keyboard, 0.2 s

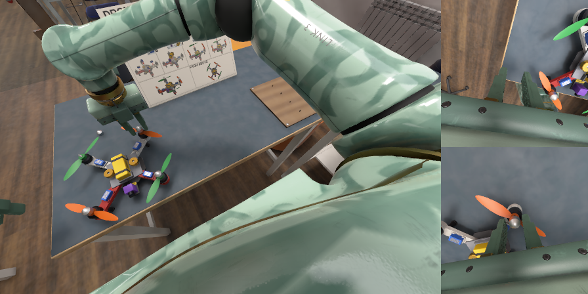R -246 354 267, 0 100 0, 85 0 52, 26. L -422 315 29, 0 100 1, 85 0 53, 26. Base. Head -29 60. Camera 436, 0 87 50, 100 0 0

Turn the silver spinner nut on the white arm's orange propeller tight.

R> r1 q26
